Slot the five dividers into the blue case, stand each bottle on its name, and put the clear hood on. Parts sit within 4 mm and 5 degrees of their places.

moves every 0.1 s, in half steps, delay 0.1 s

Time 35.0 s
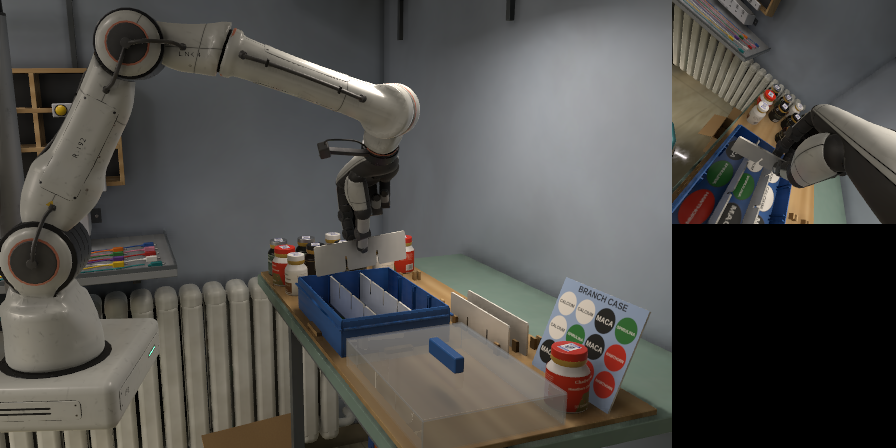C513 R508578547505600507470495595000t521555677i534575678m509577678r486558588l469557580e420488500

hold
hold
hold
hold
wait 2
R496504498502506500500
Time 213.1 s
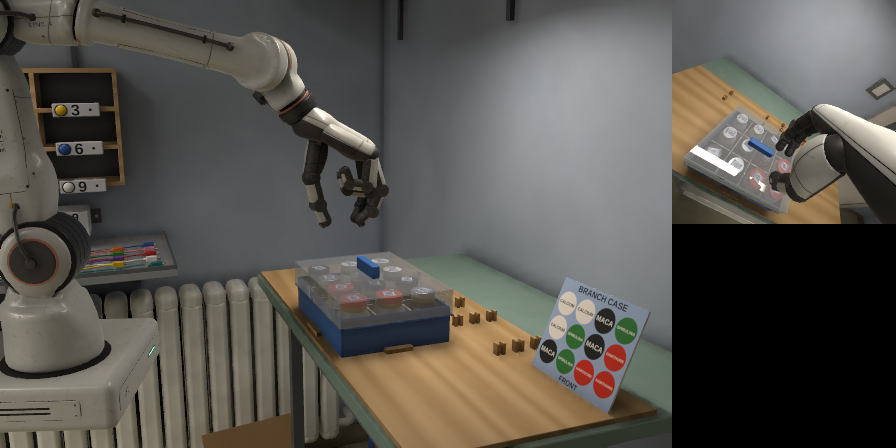C513 R499560521499600501595500531039t521536676i533597678m509597678r486557594l470556584e368480494

hold
hold
hold
hold
hold
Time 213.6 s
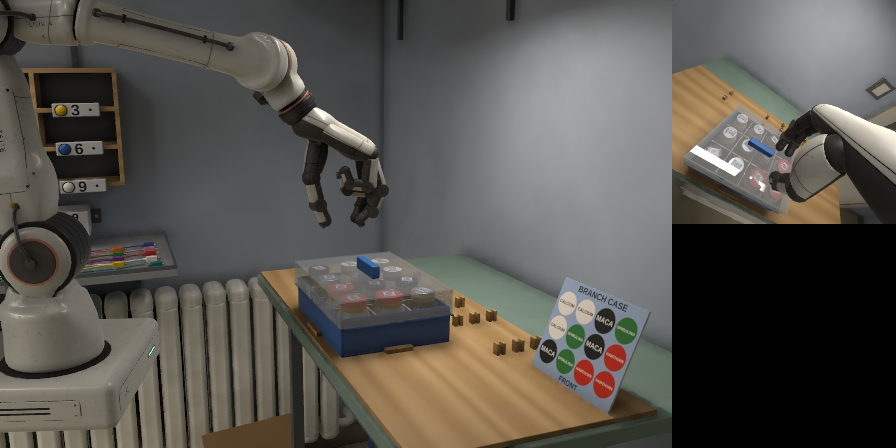C513 R499560521499600501595500531039t521536676i533597678m509597678r486557594l470556584e368480494

done
